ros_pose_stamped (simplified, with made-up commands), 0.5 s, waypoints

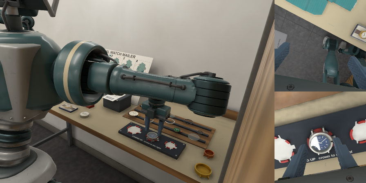R 281 -379 48, 0 0 -100, -26 -97 0, 49. L 342 293 225, 0 0 -100, 0 -100 0, 110. Base. Camera -388 -502 486, 89 27 -37, 32 -95 7
right_pose: {position: {x: 0.2813, y: -0.3785, z: 0.0481}, orientation: {x: -0.991, y: 0.131, z: 0.002, w: 0.002}}
right_gripper: {position: 0.0486}
left_pose: {position: {x: 0.3417, y: 0.2928, z: 0.2245}, orientation: {x: 1.000, y: 0.000, z: 0.000, w: 0.000}}
left_gripper: {position: 0.1100}
base: {forward: 0.0000, left: 0.0000, turn_left: 0.000}

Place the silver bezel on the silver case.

right_pose: {position: {x: 0.3880, y: -0.3352, z: 0.0555}, orientation: {x: -0.991, y: 0.131, z: 0.002, w: 0.002}}
right_gripper: {position: 0.0516}
left_pose: {position: {x: 0.3417, y: 0.2929, z: 0.2244}, orientation: {x: 1.000, y: 0.000, z: 0.000, w: 0.000}}
base: {forward: 0.0001, left: 0.0000, turn_left: 0.000}
